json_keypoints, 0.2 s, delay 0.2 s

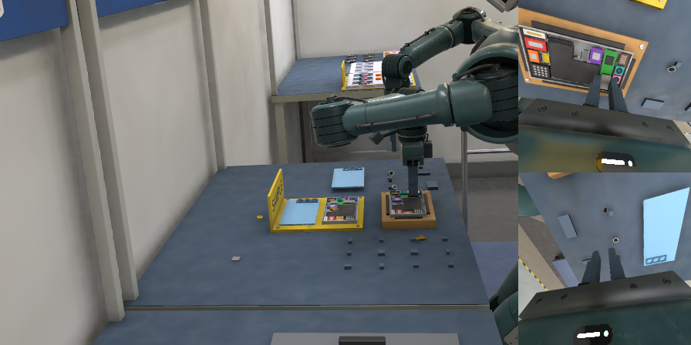R 379 -180 97, 0 0 -100, 94 34 0, 16. L 293 -13 44, 0 -1 -100, 33 -94 1, 16. Base. Camera -207 1544 592, 49 -83 -29, -87 -48 -9
{"right": {"points": [379.6, -180.2, 216.9, 362.4, -185.9, 96.9, 396.5, -173.6, 96.9]}, "left": {"points": [292.1, -12.5, 164.2, 298.6, -30.1, 44.3, 286.8, 3.3, 44.0]}, "base": [0.0, 0.0, 0.000]}

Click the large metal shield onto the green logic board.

{"left": {"points": [293.4, -13.8, 160.3, 301.3, -37.3, 40.3, 284.5, 10.3, 40.4]}, "base": [0.1, -0.2, 0.000]}
